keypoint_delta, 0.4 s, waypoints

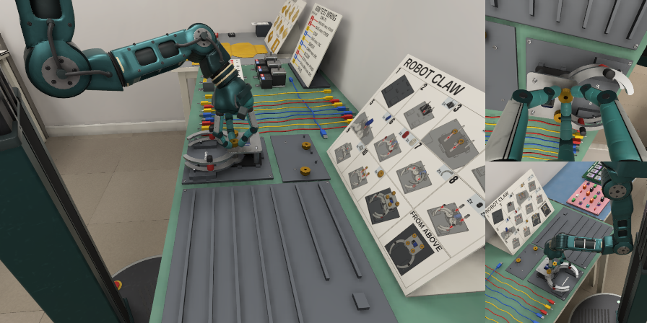R -30 378 616, 0 100 0, -97 -1 26, 19, tips 0 -18 151, 15 9 151, -15 9 151. Base. Camera 446, -1 58 81, 100 2 0

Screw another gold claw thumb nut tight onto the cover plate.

R500499500474500489530501514t500502499i496498499m504498499 B500500500
